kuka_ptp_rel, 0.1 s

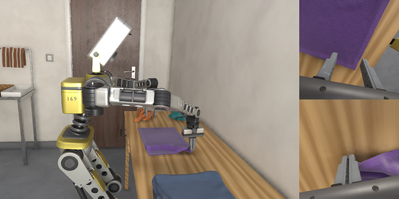R joints 91 13 -118 59 -77 64 -48, 569 -103 814, 7 0 -100, -100 -3 -7, 3. L joints 65 51 -63 122 80 -104 -12, 369 194 912, 0 0 -100, -98 -21 0, 50. Torso joints 377. Base. Camera 167 -1209 1363, 13 96 -24, 99 -12 5

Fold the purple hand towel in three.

R: PTP_REL {A1 -0.13, A2 -0.05, A3 0.09, A4 -0.56, A5 0.10, A6 0.10, A7 -0.48}
R: GRIP(1.2)
